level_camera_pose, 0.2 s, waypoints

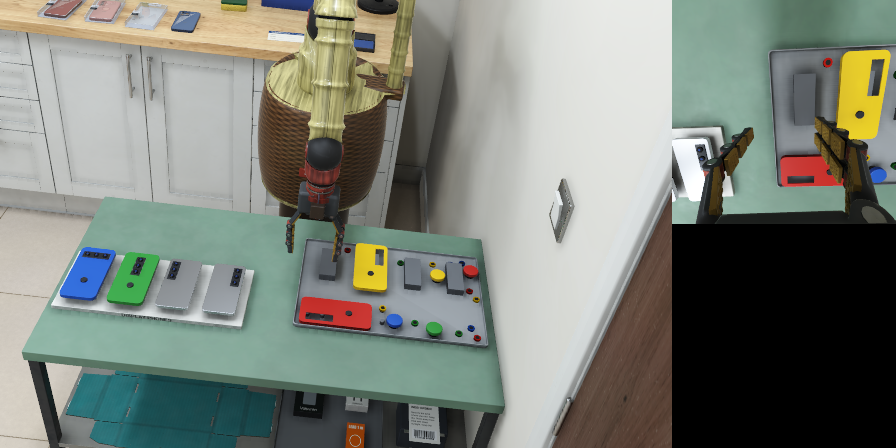R 50 1131 1326, -1 100 -1, 100 1 -6, 95. Base. Camera 1220, 6 62 78, 100 -9 0
R513783582499600499600501494095 B500500500

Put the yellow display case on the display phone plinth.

R527783584500600500600500494095
